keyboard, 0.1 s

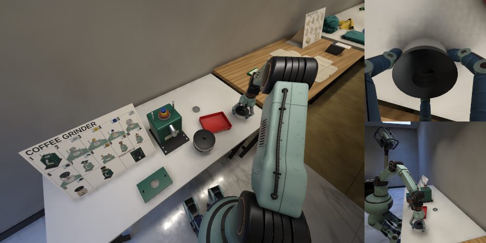R 393 672 577, 1 100 0, -54 0 84, 77, tips 0 -47 146, 39 23 146, -40 23 146. Base. Head -22 53. Camera 1453, 0 80 60, 100 0 0

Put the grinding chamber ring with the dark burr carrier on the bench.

> f1 x15 thumb 0 -12 2 index 14 8 5 middle -14 8 5
